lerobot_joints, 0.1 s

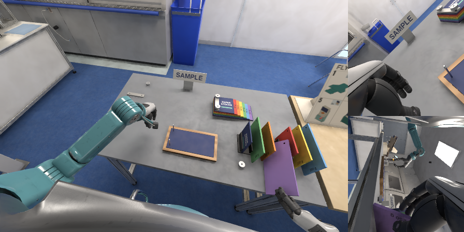R joints 36 71 -120 85 56 77 -53, 277 -350 56, 86 23 -45, 3 86 51, 22, tips 15 29 124, 21 65 126, 4 66 125. L joints 16 27 -28 116 10 -81 35, 447 196 110, 0 0 -100, -100 1 0, 29, tips 15 -25 125, 21 -69 125, 4 -69 126. Torso joints 438. Base. Camera 104 16 637, 60 13 -79, 21 -98 0
{"right_j1.pos": 36.1, "right_j2.pos": 71.0, "right_j3.pos": -119.6, "right_j4.pos": 84.7, "right_j5.pos": 55.8, "right_j6.pos": 76.9, "right_j7.pos": -53.1, "right_grip.pos": 23, "right_thumb_x.pos": 15.1, "right_thumb_y.pos": 28.5, "right_thumb_z.pos": 124.2, "right_index_x.pos": 20.9, "right_index_y.pos": 65.0, "right_index_z.pos": 125.7, "right_middle_x.pos": 4.0, "right_middle_y.pos": 65.6, "right_middle_z.pos": 125.1, "left_j1.pos": 15.6, "left_j2.pos": 27.0, "left_j3.pos": -28.1, "left_j4.pos": 115.6, "left_j5.pos": 10.4, "left_j6.pos": -81.4, "left_j7.pos": 35.1, "left_grip.pos": 31, "left_thumb_x.pos": 15.3, "left_thumb_y.pos": -24.6, "left_thumb_z.pos": 124.7, "left_index_x.pos": 21.0, "left_index_y.pos": -68.7, "left_index_z.pos": 125.0, "left_middle_x.pos": 4.3, "left_middle_y.pos": -69.2, "left_middle_z.pos": 125.8, "t1.pos": 438.0, "forward.pos": 0.0, "left.pos": 0.0, "turn_left.pos": 0.0}

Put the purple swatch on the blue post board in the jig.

{"right_j1.pos": 37.9, "right_j2.pos": 70.0, "right_j3.pos": -118.2, "right_j4.pos": 83.1, "right_j5.pos": 55.9, "right_j6.pos": 74.8, "right_j7.pos": -50.5, "right_grip.pos": 23, "right_thumb_x.pos": 15.0, "right_thumb_y.pos": 28.1, "right_thumb_z.pos": 125.0, "right_index_x.pos": 20.9, "right_index_y.pos": 64.9, "right_index_z.pos": 125.7, "right_middle_x.pos": 4.0, "right_middle_y.pos": 65.7, "right_middle_z.pos": 125.1, "left_j1.pos": 15.6, "left_j2.pos": 27.0, "left_j3.pos": -28.1, "left_j4.pos": 115.7, "left_j5.pos": 10.4, "left_j6.pos": -81.4, "left_j7.pos": 35.2, "left_grip.pos": 31, "left_thumb_x.pos": 15.4, "left_thumb_y.pos": -23.8, "left_thumb_z.pos": 123.9, "left_index_x.pos": 21.0, "left_index_y.pos": -68.9, "left_index_z.pos": 125.0, "left_middle_x.pos": 4.3, "left_middle_y.pos": -69.1, "left_middle_z.pos": 125.8, "t1.pos": 438.0, "forward.pos": 0.1, "left.pos": 0.1, "turn_left.pos": 0.0}
